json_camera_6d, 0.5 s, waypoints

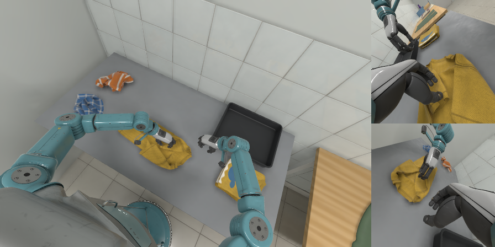R 100 125 852, -8 47 88, -74 -61 27, 27, tips 15 26 124, 21 68 125, 4 68 125. L -111 114 913, -7 48 88, -98 -18 2, 28, tips 15 -26 124, 21 -68 125, 4 -68 125. Base. Camera 1692, 7 -47 -88
{"right": {"position": [0.100, 0.125, 0.852], "rotation": [-0.663, 0.633, -0.399, -0.744, -0.612, 0.267], "gripper": 0.027, "thumb": [0.015, 0.026, 0.124], "index": [0.021, 0.068, 0.125], "middle": [0.004, 0.068, 0.125]}, "left": {"position": [-0.111, 0.114, 0.913], "rotation": [-0.171, 0.860, -0.481, -0.983, -0.185, 0.019], "gripper": 0.028, "thumb": [0.015, -0.026, 0.124], "index": [0.021, -0.068, 0.125], "middle": [0.004, -0.068, 0.125]}, "base": [0.000, 0.000, 0.000]}

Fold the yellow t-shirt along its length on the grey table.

{"right": {"position": [0.100, 0.125, 0.852], "rotation": [-0.663, 0.633, -0.399, -0.745, -0.612, 0.267], "gripper": 0.027, "thumb": [0.015, 0.026, 0.124], "index": [0.021, 0.068, 0.125], "middle": [0.004, 0.068, 0.125]}, "left": {"position": [-0.106, 0.131, 0.936], "rotation": [-0.164, 0.861, -0.481, -0.984, -0.178, 0.016], "gripper": 0.027, "thumb": [0.015, -0.025, 0.124], "index": [0.021, -0.068, 0.125], "middle": [0.004, -0.068, 0.125]}, "base": [0.000, 0.000, 0.000]}
